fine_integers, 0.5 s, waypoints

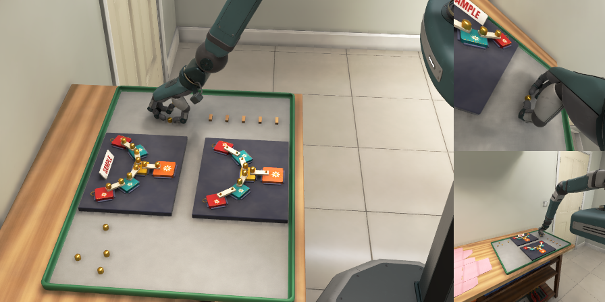R 695 -131 4, 0 0 -100, 97 -23 0, 9, tips 17 30 106, 18 64 108, 7 44 74. Base. Camera 429 1045 945, 8 -75 -66, -100 -10 -1
69473,-13099,390,-24574,-19503,22,895,1742,2993,10604,1774,6405,10755,658,4371,7406,0,0,0

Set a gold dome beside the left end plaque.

69481,-13104,387,-24577,-19505,18,58,1742,3493,10604,1799,5581,10766,656,4377,7423,-6,0,1
